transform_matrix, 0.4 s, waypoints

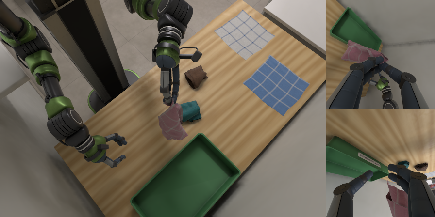R 480 -216 989, 33 47 -82, -80 59 1, 33, tips 0 -26 145, 12 24 146, -12 24 146. L 517 -16 1240, 59 -49 -64, 24 -65 72, 0, tips 0 4 144, 12 -2 146, -12 -3 146. Base. Camera 657 -173 1750, -24 23 -94, 68 74 1
right matrix: -0.490 -0.805 0.334 0.480 -0.652 0.593 0.473 -0.216 -0.578 0.014 -0.816 0.989; gripper: 0.033; thumb: 0.000 -0.026 0.145; index: 0.012 0.024 0.146; middle: -0.012 0.024 0.146
left matrix: 0.770 0.240 0.591 0.517 0.579 -0.651 -0.490 -0.016 0.267 0.720 -0.640 1.240; gripper: 0.000; thumb: 0.000 0.004 0.144; index: 0.012 -0.002 0.146; middle: -0.012 -0.003 0.146
base: 0.000 0.000 0.000

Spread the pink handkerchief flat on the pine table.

right matrix: -0.494 -0.805 0.329 0.489 -0.652 0.593 0.472 -0.215 -0.575 0.018 -0.818 0.986; thumb: 0.000 -0.026 0.146; index: 0.012 0.025 0.146; middle: -0.012 0.025 0.147
left matrix: 0.772 0.248 0.585 0.528 0.580 -0.652 -0.489 -0.015 0.260 0.717 -0.647 1.235; thumb: 0.000 -0.017 0.131; index: 0.012 0.018 0.135; middle: -0.012 0.016 0.135
base: -0.018 -0.006 0.000
